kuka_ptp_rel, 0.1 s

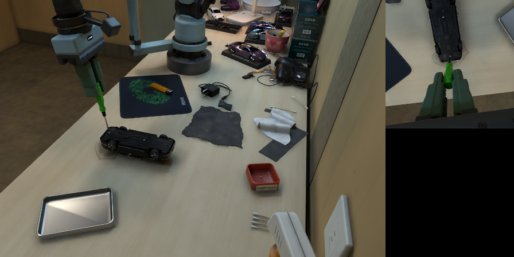R joints 56 37 100 9 92 77, 306 -387 154, 11 11 -99, 73 -68 1, 14. Camera 901 -485 484, -70 40 -60, 47 88 4

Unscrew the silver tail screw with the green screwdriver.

PTP_REL {A1 -0.20, A2 -0.08, A3 -0.02, A4 -0.41, A5 -0.02, A6 12.68}
GRIP(5.3)
